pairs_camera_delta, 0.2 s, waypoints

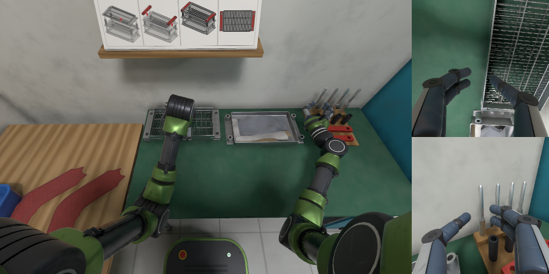R 505 -140 817, 41 -76 51, 91 31 -27, 33, tips 0 -26 145, 12 25 147, -12 25 146. L -78 -19 791, 0 58 82, 0 -82 58, 33, tips 0 26 146, 12 -24 146, -12 -25 147. Base. Head 0 55. Camera 1518, 0 -57 -82

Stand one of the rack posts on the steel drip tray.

R: position x=+3 y=+0 z=+2 rotation rx=-0.2 ry=-1.3 rz=+1.7 grip=+1 thumb thumb_x=+0 thumb_y=+0 thumb_z=+0 index index_x=+0 index_y=+0 index_z=+0 middle middle_x=+0 middle_y=+0 middle_z=+0 | L: position x=-1 y=+0 z=+0 rotation rx=+0.4 ry=+0.0 rz=+0.0 grip=+1 thumb thumb_x=+0 thumb_y=+1 thumb_z=+0 index index_x=+0 index_y=+0 index_z=+0 middle middle_x=+0 middle_y=+0 middle_z=+0 | base forward=+0 left=+0 turn_left=+0.0
